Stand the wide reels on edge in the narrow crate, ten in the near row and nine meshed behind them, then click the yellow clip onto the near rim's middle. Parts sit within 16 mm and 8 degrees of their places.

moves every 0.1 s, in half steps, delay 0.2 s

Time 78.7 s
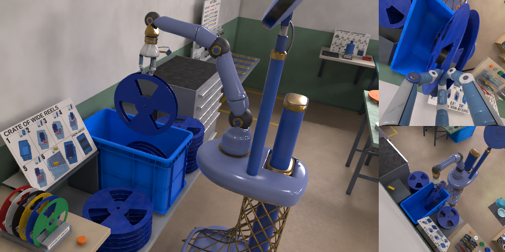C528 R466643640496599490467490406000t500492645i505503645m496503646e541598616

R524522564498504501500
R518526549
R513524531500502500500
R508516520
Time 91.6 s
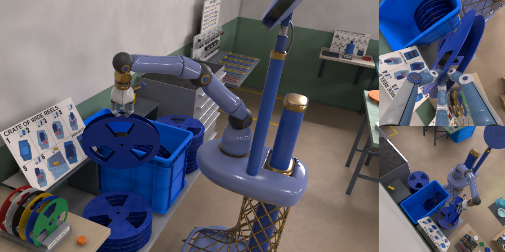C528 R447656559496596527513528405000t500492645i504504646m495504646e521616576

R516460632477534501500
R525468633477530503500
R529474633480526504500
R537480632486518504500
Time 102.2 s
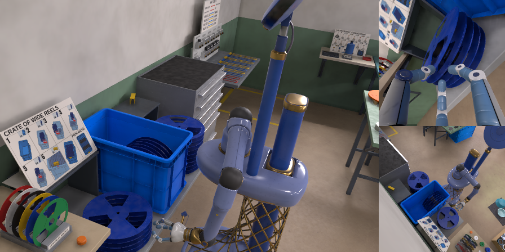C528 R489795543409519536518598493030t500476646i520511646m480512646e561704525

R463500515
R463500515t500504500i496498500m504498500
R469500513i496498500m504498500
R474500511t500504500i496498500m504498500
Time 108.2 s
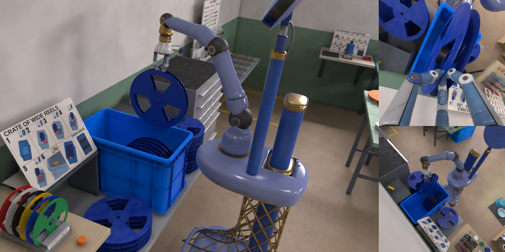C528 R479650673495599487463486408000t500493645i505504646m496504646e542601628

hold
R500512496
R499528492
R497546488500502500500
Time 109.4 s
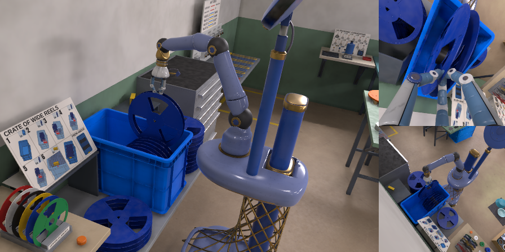C528 R477682668496599488462487409000t500493645i505504646m496504646e541600625

R501606491
R501604491
R501606491
R501606491501502502500
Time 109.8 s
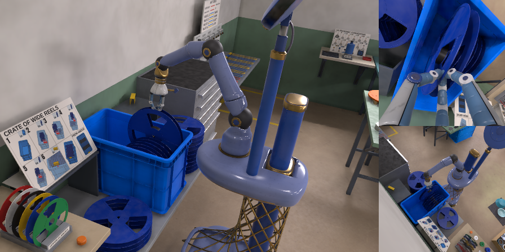C528 R477704665496599488462487409000t500493645i505504646m496504646e535604628

R501602491
R502582488
R502560488498500501500
R499540487494500502500
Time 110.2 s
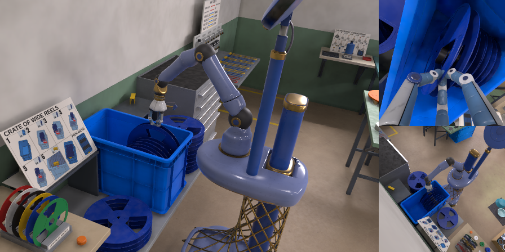C528 R477727663495599488461487409000t500493645i505504646m496504646e527612633

R495532489493500505500
R497526493495500504500
R498520496
R499516498498500501500e491512504
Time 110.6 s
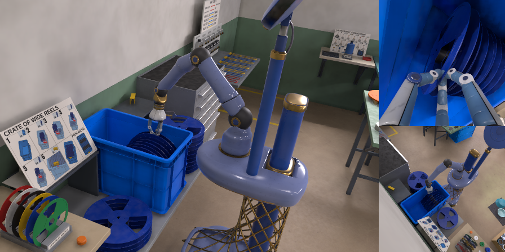C528 R476738661494599485462484409000t500493645i505504646m496504646e524617637

R500514500e490510502
R500508500
hold
hold
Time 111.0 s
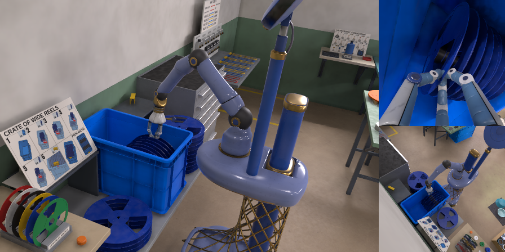C528 R476742660493598483462482409000t500493645i505504646m496504646e522619638

hold
R500502500
R500504500
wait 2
R502508499t500518489i477486481m524485481
Rt500500501i499500500m501500500
R501506497t500499500i501500500m499500500
R499504498t500498500i501500500m499500500
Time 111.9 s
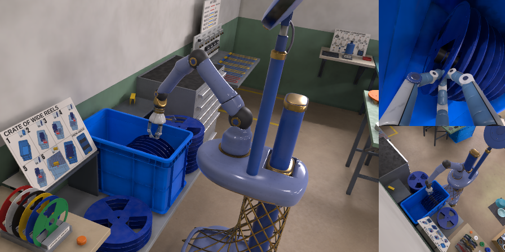C528 R476743661493598484462482409000t500493645i505505646m496505646e522619638

R499492498t500498499i501500499m499500499
R499472498t500498499i501500499m499500499
R500428496507498497500t500491500i508504499m491504499
R503386486515494494500t500484501i511506500m488505500
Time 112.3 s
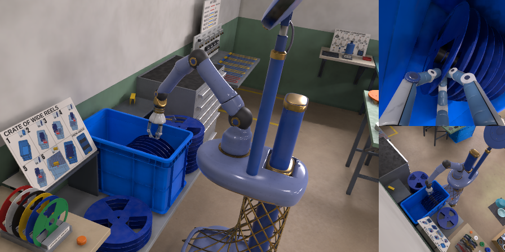C528 R476742660493598483462482409004t500489645i508506647m493506647e522619638

R506368463521484493500t500487501i511505500
R505374439525474492500t500495501i507503501m493503501
R505404407527468491500
R502436380531466491500
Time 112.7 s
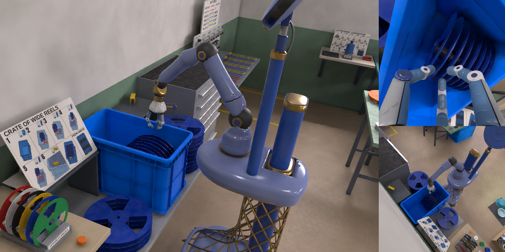C528 R477719655497600494469494405028t500475646i518511646m483511646e530607626

R497464363532466493500
R495482357531466496500
R494490355532466498500
R495492353532466500500
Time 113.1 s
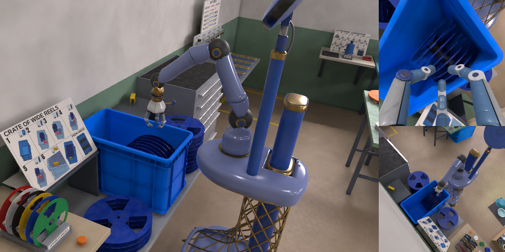C528 R477707631500599516492516402029t500477646i519511647m481511647e540597608

R496492354531466502500
R497494356529468503500
R499496356528466506500e498516423
R502506358530466509500
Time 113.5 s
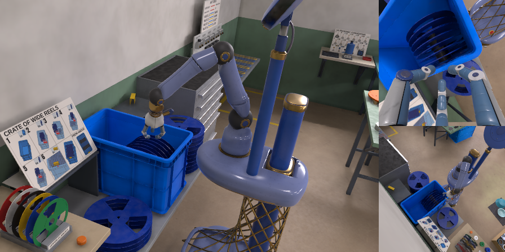C528 R476705602492592538516538409029t500477646i520511647m481511647e543597593

R514536373531464513500
R527572392532464515500
R538602415530464516500
R543616430528466516500
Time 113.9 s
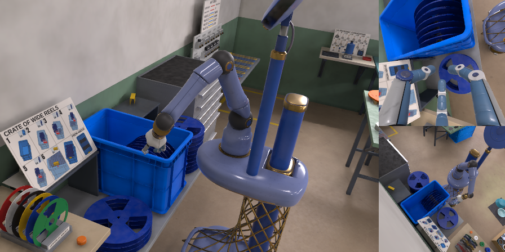C528 R476707577477583552531556423029t500477646i520511647m481511647e542601576

R546622438527466517500
R546624440525466520500
R546624440522466521500
R545624442520466522500
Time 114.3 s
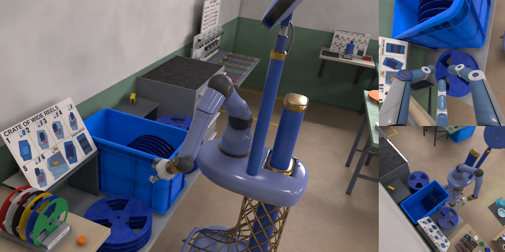C528 R484733559451564559540577450029t500477646i520512647m481511647e540617551

R544624445521466524500
R541626448519468525500
R535634459516470524500
R527638476513474521500
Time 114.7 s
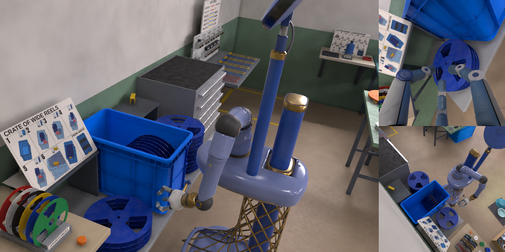C528 R493758546428544553535590473029t500477646i520512647m481511647e550646527

R518642491510478520500
R508638499509480518500
R489618509507482512500
R470590517506486508500
